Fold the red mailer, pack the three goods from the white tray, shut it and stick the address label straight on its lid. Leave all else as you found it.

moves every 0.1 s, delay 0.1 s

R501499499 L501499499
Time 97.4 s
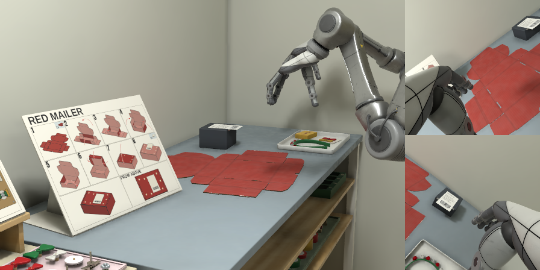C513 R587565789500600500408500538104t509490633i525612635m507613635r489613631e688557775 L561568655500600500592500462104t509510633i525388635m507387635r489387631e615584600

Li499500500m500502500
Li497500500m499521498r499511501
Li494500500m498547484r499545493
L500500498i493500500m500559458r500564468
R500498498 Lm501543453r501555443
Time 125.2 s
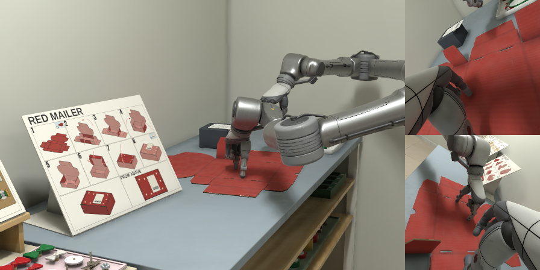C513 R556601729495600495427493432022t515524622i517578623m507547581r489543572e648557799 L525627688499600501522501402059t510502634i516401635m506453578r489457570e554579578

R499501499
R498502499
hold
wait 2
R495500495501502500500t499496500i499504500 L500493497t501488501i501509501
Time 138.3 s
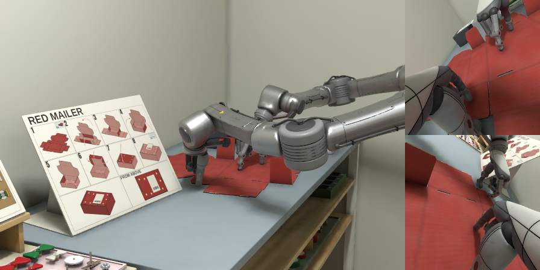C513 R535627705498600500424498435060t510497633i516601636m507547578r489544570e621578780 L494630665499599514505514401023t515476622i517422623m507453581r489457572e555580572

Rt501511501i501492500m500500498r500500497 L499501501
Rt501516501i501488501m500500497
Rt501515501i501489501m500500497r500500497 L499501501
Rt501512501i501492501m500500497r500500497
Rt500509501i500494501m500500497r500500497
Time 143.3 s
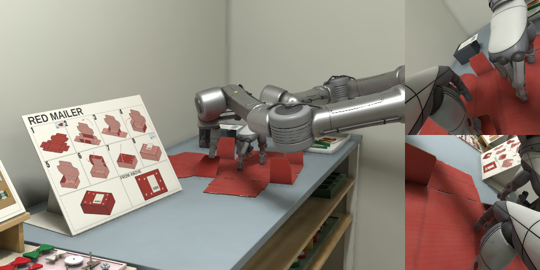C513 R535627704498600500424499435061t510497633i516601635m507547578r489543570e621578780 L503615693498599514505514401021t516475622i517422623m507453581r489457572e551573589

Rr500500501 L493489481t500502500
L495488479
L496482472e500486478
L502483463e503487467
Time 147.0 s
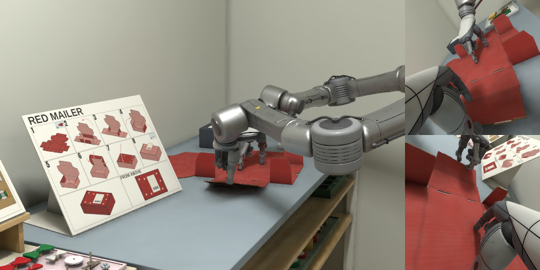C513 R535627704498600500424499435061t510497633i515601635m507547579r489543570e621578780 L516619643499599514504514401025t515479623i517422623m507453581r489457572e567572542

L505478516t502490498
L506477520t502490498
L506476523
L507476525
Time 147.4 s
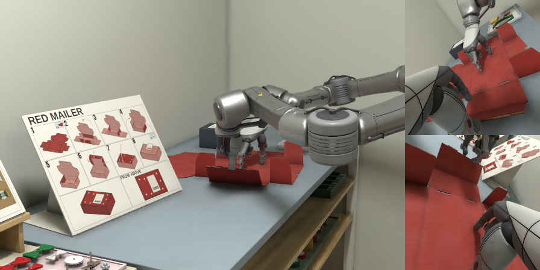C513 R535627704498600500424499435061t510497633i515601635m507547579r489543570e621578780 L518609650499599514505514401018t516472621i517422623m507453581r489457572e564568545

L508477527t501496499
L508479528t500498499
L509483530t500499500
L509486530t500501500
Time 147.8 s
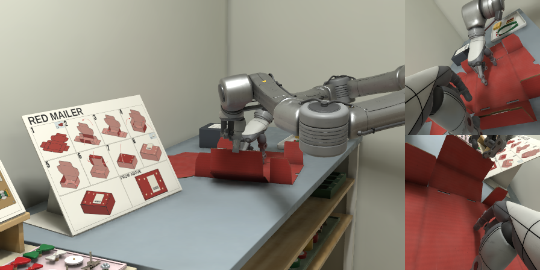C513 R535627704498600500424499435061t510497633i515601635m507547579r489543570e621578780 L521600661499599514504514401017t516471621i517422623m507453581r489457572e560566552

L509489530t500502501
L509492530t500503501
L510496531t500502501e490498524
L509497530t500502500
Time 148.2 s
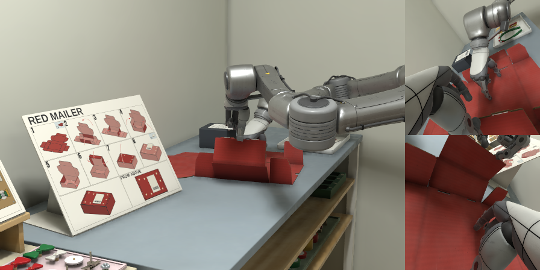C513 R535627704498600500424499435061t510497633i515601635m507547579r489543570e621578780 L525597673499599514504514401021t516474622i517422623m507453581r489457572e556565561

L506499520
Lt500501500
hold
hold
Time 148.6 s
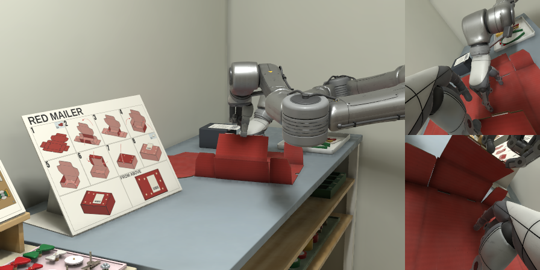C513 R535627704498600500424499435061t510497633i516601635m507547579r489543570e621578780 L527596678499599514504514401022t515476622i517422623m507453581r489457572e554565565

L499501501
L497497491
L493491472502500500500
L499489462502502501500
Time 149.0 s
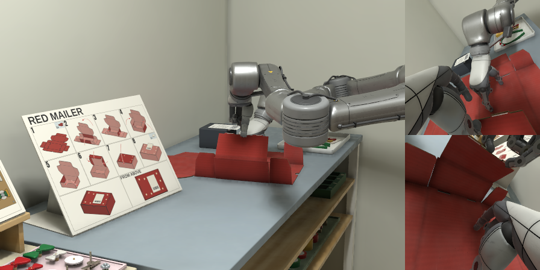C513 R535627704499600500424499435061t510497633i516601635m507547579r489543570e621578780 L526594673499599515504515401023t515476622i517422623m507453581r489457572e556564560

L513493467499505504500
L530502480495508507500
L542510491494509509500
L548516497493510510500
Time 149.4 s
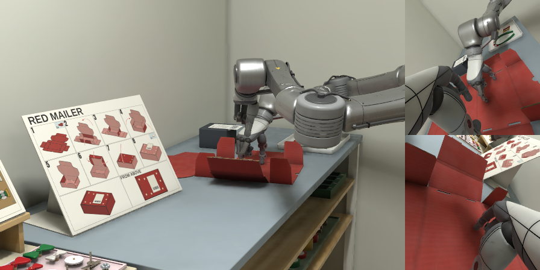C513 R535627704498600500424499435061t510497633i515601635m507547579r489543570e621578780 L536594663491599512494512401023t515476622i517422623m507453581r489457572e561562550

L549518498493510511500
L542519499494509510500
L532521500496507507500
L521526500497505504500
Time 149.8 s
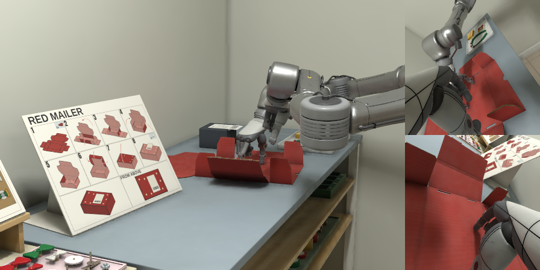C513 R535627704498600500424499435061t510497633i515601635m507547579r489543570e621578780 L553602662478597506481502402023t515476622i517422623m507453581r489457572e562565548

L511530500
L505532501
L501532501
L500525501
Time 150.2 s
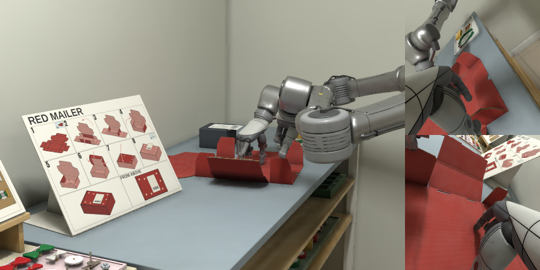C513 R535627704498600500424499435061t510497633i515601635m507547579r489543570e621578780 L556614662477597505479500402023t515476622i517422623m507453581r489457572e563574548

L500513501
hold
hold
Lt500498500i500501500
Lt501495500i501505500
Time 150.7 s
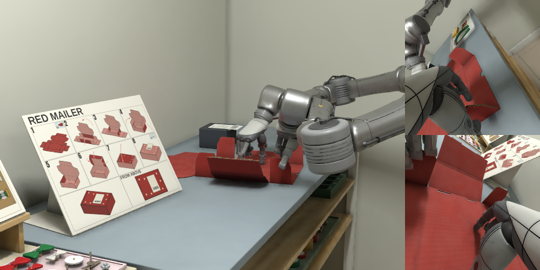C513 R535627704498600500424499435061t510497633i515601635m507547579r489543570e621578780 L556618662477597505479500402022t515476622i517422623m507453581r489457572e564576548

hold
Lt501495500i501505500
Lt501495500i500505500
hold
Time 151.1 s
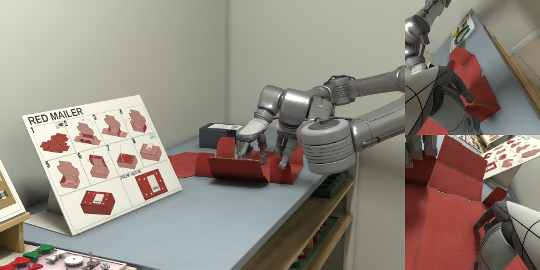C513 R535627704498600500424499435061t510497633i515601635m507547579r489543570e621578780 L556618662477597505479500402013t516470622i518428623m507453581r489457572e564576548

Lt501495500i500504500
Lt501495500i501505500
hold
Lt501495500i501505500
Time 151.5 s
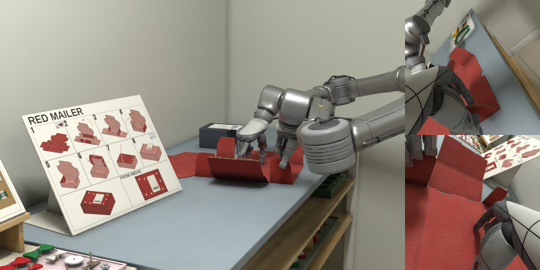C513 R535627704498600500424499435061t510497633i515601635m507547579r489543570e621578780 L556617662477597505479500402004t517464622i519434624m507453580r489457572e564576548

Lt501496500i500505500
Lt501496500i500505500
Lt501496500i500505500
Lt501496500i501505500
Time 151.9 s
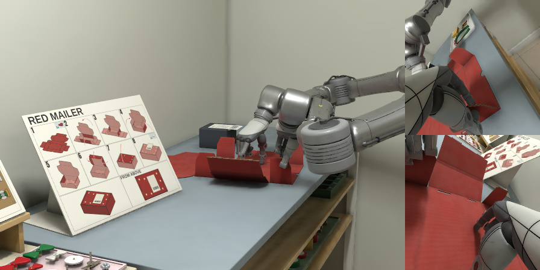C513 R535627704498600500424499435061t510497633i515601635m507547579r489543570e621578780 L556617662477597505479500402000t518459622i519438624m507453580r489457572e564576548

Lt501496500i501505500
Lt501496500i501505500
Lt501493497i501507496m500500498r500500498
Lt501486493i502514491m500500496r500500497
L499501501t502480489i504519486r500500497
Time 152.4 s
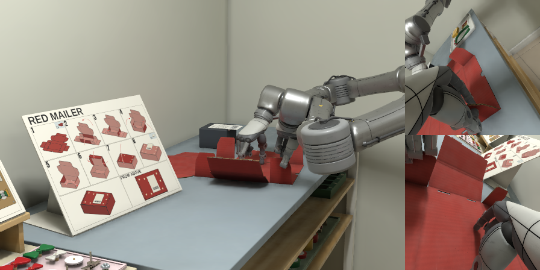C513 R535627704498600500424499435061t510497633i515601635m507547579r489543570e621578780 L556618662476597505479500402000t519456622i523443624m507453578r489457569e564576548

L497499502499500499500t502481490m500500497r500500497
L495496502499500497500t502480491i500519488m500500497r500500497
L490494503499500495500t502480491m500500497r500500497e494485505
L487493504499500494500t503480491i504518489m500500497r500500497e493484507
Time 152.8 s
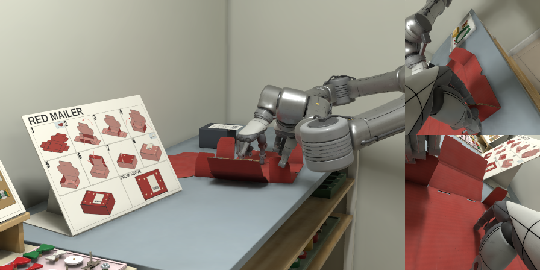C513 R535627704498600500424499435061t510497633i515601635m507547579r489543570e621578780 L554616662480598505479500402000t519456622i520443623m507453575r489457566e563573549

L484493505498500494500t503480490m500500497r500499497e493488508
L482494506498500493500t503480490i504519488m500500497r500499497
L480496507498500492500t502480490m500500497r500499497
L479498507498500492500t502480490m500500497
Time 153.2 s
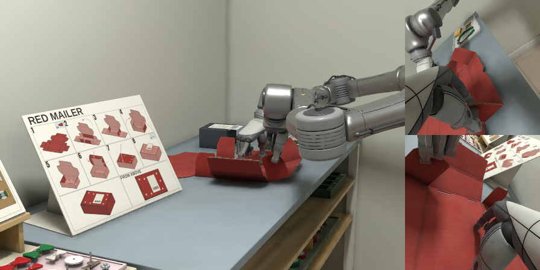C513 R535627704498600500424499435061t510497633i515601635m507547579r489543570e621578780 L549614664491600502478500402000t519456622i519443623m507453571r489456563e560569553

L478500507498500492500t502480490m500499497r500499498
L479503507498500492500t502480490
L479506507498499492500t502480490m500499499r500498499
L480508506498499493500t502480490
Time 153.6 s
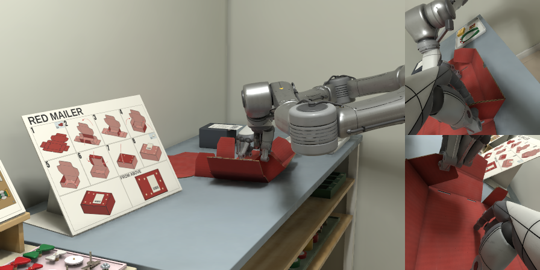C513 R535627704498600500424499435061t510497633i515601635m507547579r489543570e621578779 L541615666503600500478501402000t519456622i519443623m507452568r489454561e557568560

L481510506498500493500t502480490
L482512506498500493500t502480490
L484513505498500493500t502480491
L486513504498500494500t502480491
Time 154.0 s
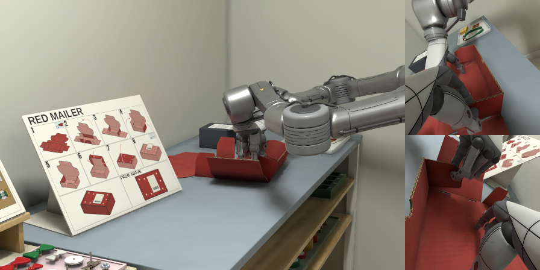C513 R535627704498600500424499435061t510497633i515601635m507547579r489543570e621578780 L535618668514599497478500402000t519456621i519443623m507452568r489453560e555571566

L489513503498500495500t502480491
L491511503499500495500t502480490
L495508502t502480490i504518488
Lt502480490
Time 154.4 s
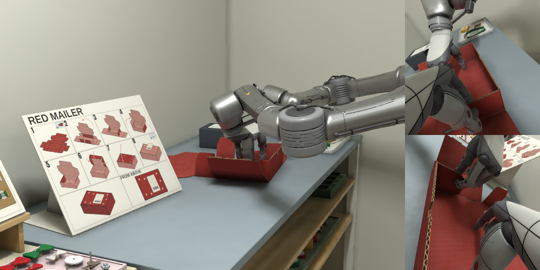C513 R535627704498600500424499435061t510497633i515601635m507547579r489543570e621578780 L532621669521598496478501402000t519456622i520443623m507452568r489453560e554573571

Lt502480490
Lt502480491
Lt502484493i503514492
L500501500t501495498i501505498
L500500500499500501500t500501500i501500500
L501499499500500502500i500499500
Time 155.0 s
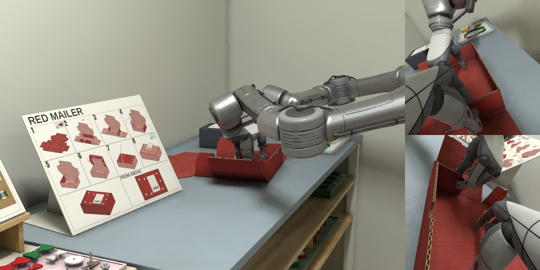C513 R535627704498600500424499435061t510497633i515601635m507547579r489543570e621578780 L532621669520598496478500402000t518458622i520442623m507452568r489453560e554572571

L501499499500500502500t500501500
L502497499500500502500i499499500
L503493500500500502500t500503500i500497500
L506477499501500504500t499507500i499492500m500500502r500501503
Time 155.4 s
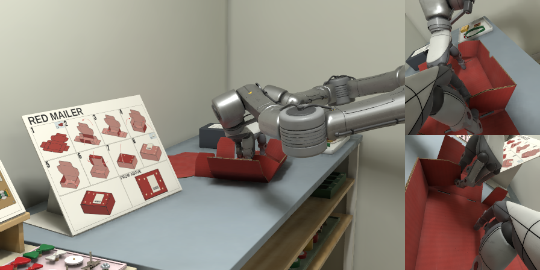C513 R535627704498600500424499435061t510497633i515601635m507547579r489543570e621578780 L533619669517598496478500402000t518459622i519440623m507452568r489453560e554571569

L506463499502500507500t498512500i498488500m500500505r500501506e500478488
L493460503501500506500t498512500i498488500m500500507e497475498
L474468509501500504500t498512500i498489500m500500507r500501506
L457482515i499493500m500500506r500502505
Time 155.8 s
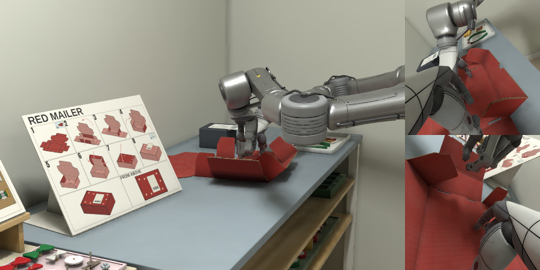C513 R535627704498600500424499435061t510497633i515601635m507547579r489543570e621578780 L530605670509600498478500402017t516472622i517427623m507452575r489455567e553563568

L449493517m500501505r500502504
L446499518
L446501518r500500501
L453504516m500500501r500500501
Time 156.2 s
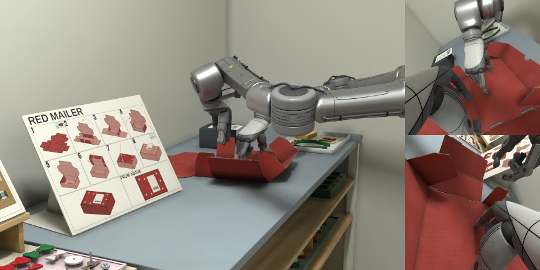C513 R535627704498600500424499435061t510497633i515601635m507547579r489543570e621578780 L506603677510600499478501402022t515476622i517423623m507453580r489456571e549561587

L462509513
L474518509
L485527505e501505521
L493533502e503511509
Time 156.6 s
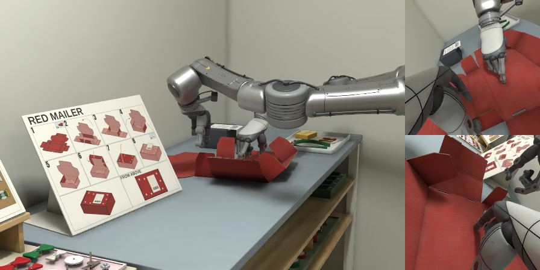C513 R535627704498600500424499435061t510497633i516601635m507547579r489543570e621578780 L496611680509600499478501402023t515476622i517423623m507453580r489457571e549562601

L497532500
L500522501
L500509501
hold
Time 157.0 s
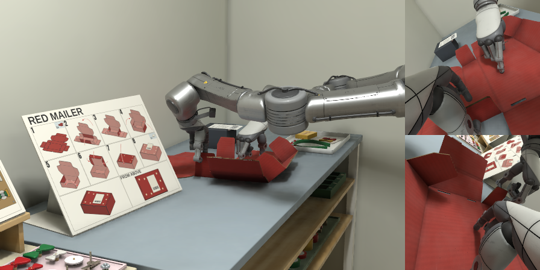C513 R535627704498600500424499435061t510497633i516601635m507547579r489543570e621578780 L496618681509600499478501402023t515476622i517423623m507453580r489457571e549566602

hold
Lt500499500i500502500
Lt501496500i501505500
hold
Lt501496500i501505500
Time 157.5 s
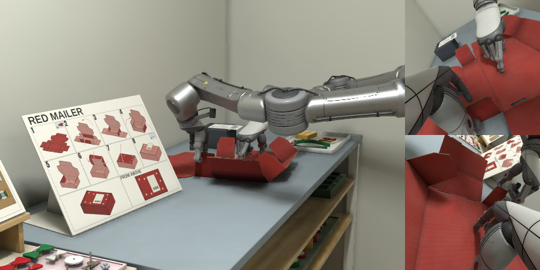C513 R535627704498600500424499435061t510497633i515601635m507547579r489543570e621578780 L496618680508600499478501402017t516473622i518427624m507453580r489457571e549566602

Lt500496500i500505500
Lt500496500i500505500
Lt500496500i500505500
Lt501496500i501505500
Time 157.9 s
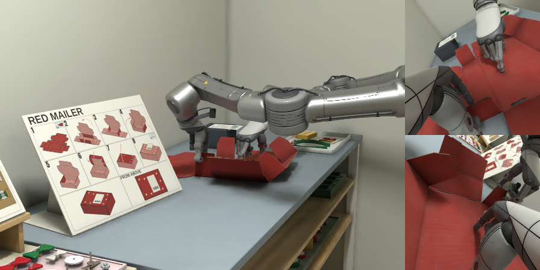C513 R535627704498600500424499435061t510497633i515601635m507547579r489543570e621578780 L496618680508600499478501402011t516469622i518432624m507453580r489457571e549566602

Lt501496500i501505500
Lt501496500i501505500
Lt500496501i500505500
Lt500496501i500505500
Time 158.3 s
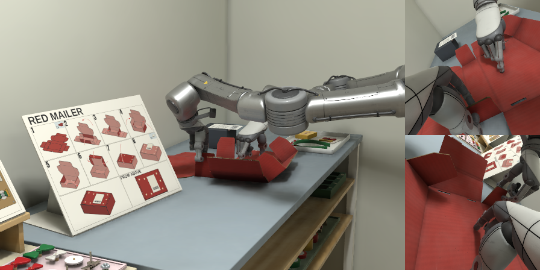C513 R535627704498600500424499435061t510497633i515601635m507547579r489543570e621578780 L496618680508600499478501402003t517464622i519438624m507453580r489457571e549566602

Lt500496500i500505500
Lt501495500i501505500
Lt501495500i501504500
Lt500499500i500501500
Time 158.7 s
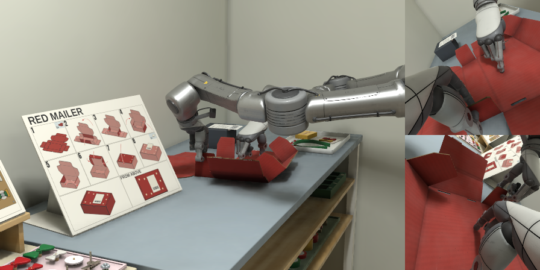C513 R535627704498600500424499435061t510497633i515601635m507547579r489543570e621578780 L496618680508600499478501402000t518460623i520443624m507453580r489457571e549566602

Lt501494497i501505496m500500499r500500499
L503499500500500502500t501487494i502513492m500500496r500500497
L506496500501499505500t502480490i504519487
L509494498501499507500t502481491m500500497r500500497
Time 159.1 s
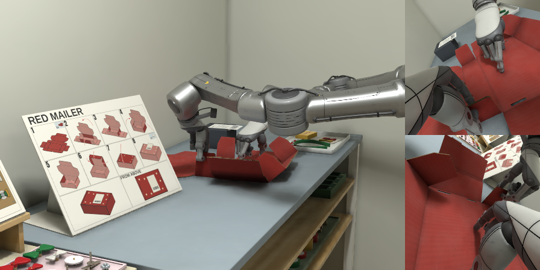C513 R535627704499600500424499435061t510497633i516601635m507547579r489543570e621578780 L497617680505600499479500402000t518458622i522445623m507453577r489456569e549566598

L512493497502500508500t502482493i501516490m500500497r500500497
L515493496502501508500t502480491i503518488m500500497r500500497
L517494495502500509500t502480491m500500497r500500497
L518496494502500510500t502481491m500500497r500499497
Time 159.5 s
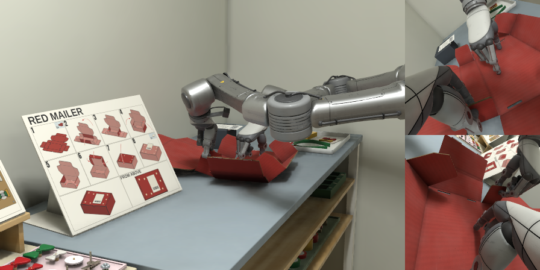C513 R535627704499600500424499435061t510497633i516601635m507547579r489543570e621578780 L502614679490600502479500402000t518458622i520444623m507453573r489456565e550567586

L520497494503500510500t502481491m500500497r500499497
L520500494503500510500t502481490m500500497r500499497
L520502494502500510500t502481490m500500497r500499497e506503474
L520505494502500510500t502481490m500499497e506504477
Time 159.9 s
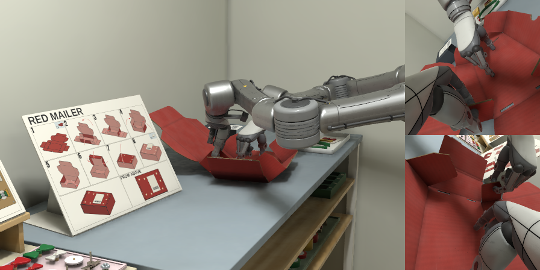C513 R535627704498600500424499435061t510497633i516601635m507547579r489543570e621578780 L509614676475597505479500402000t518458622i520444623m507452570r489455561e552569573

L520507494502500511500t502481491r500499499e507507478
L519509495502500510500t502481491r500499499
L517511495502500509500t502481491
L515512495502500509500t502481491
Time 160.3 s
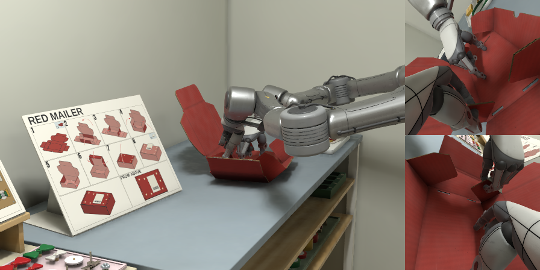C513 R535627704498600500424499435061t510497633i516601635m507547579r489543570e621578780 L516617675461592509479501402000t518458622i520444623m507452568r489454560e556572565

L513513496501500509500t502481491
L511512497501500508500t502481491
L509511498501500506500t502481491
Lt502481491
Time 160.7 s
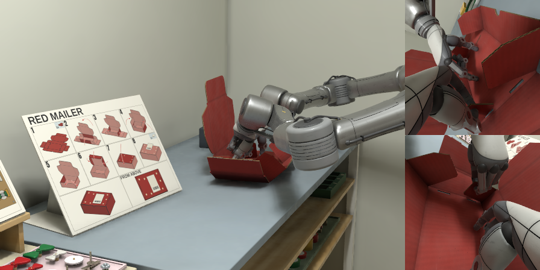C513 R535627704498600500424499435061t510497633i516601635m507547579r489543570e621578780 L519620674452587511479501402000t518458622i520444624m507452568r489454560e559579560

L503504499500500501500t502481491
L501502500t502481491
Lt501481491
Lt501481491
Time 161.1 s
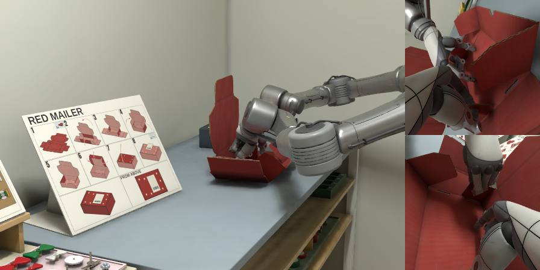C513 R535627704498600500424499435061t510497633i516601635m507547579r489543570e621578780 L520621673451586512479501402000t518458622i520444624m507452568r489454560e559580559

L500502500t501481491
L500504500t501481491
L500507500t501481491
L500508500t501481491
L499508500t501481491
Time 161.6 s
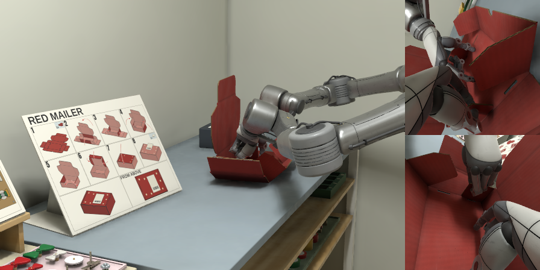C513 R535627704498600500424499435061t510497633i516601635m507547579r489543570e621578780 L520622673450586512479501402000t518458622i520444623m507452568r489454560e560581559

L498508500t501481491
L498509500t501481491
Lt501481491
Lt501481492
Lt501481492
Lt501481492
R499499501499500500500 L498509500t501481492
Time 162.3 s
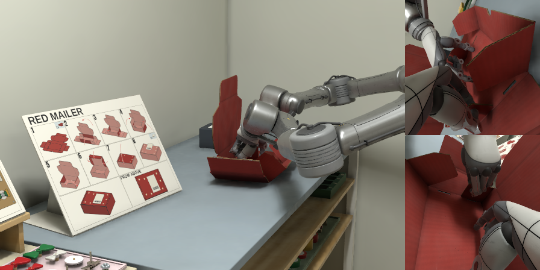C513 R535627704498600500424499435061t510497633i516601635m507547579r489543570e621578779 L520622673450586512479501402000t518458621i520445623m507452568r489454560e560581560

R501490502 L498510500t501481492
R502478502t500502500i501499501 L499510499t502480491
R504462501t500499500m500500501r500500501 Lt502480492
R502453501499500501500i500501500 Lt502480492
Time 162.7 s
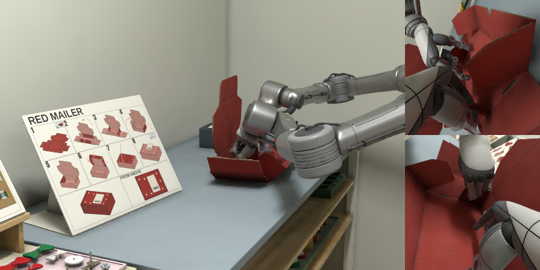C513 R536616705498600499424498435057t510501634i516601636m507547580r489543571e621574781 L520623674451586512478501402000t518459621i520445622m507452568r489454560e560581559

R501467500t500499500 L499509499t502480492
Lt502480492
L499510499t502480492
Lt502480492
